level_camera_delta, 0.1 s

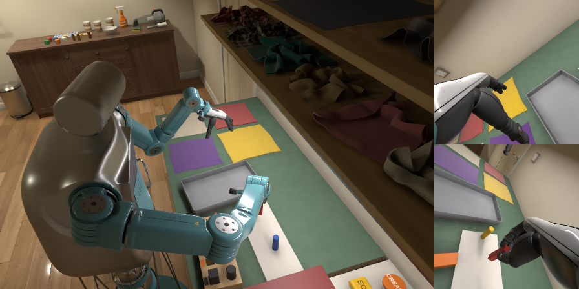R 112 904 810, 1 100 0, 38 0 93, 11, tips 15 35 124, 22 59 125, 4 62 125. L -37 790 1132, 0 100 -1, -89 0 -45, 96, tips 15 12 123, 21 -106 124, 4 -106 125. Base. Camera 1033, -4 60 80, 100 6 0

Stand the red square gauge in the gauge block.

R459500488499488500489t501511496i499493498m500496498 L500500500
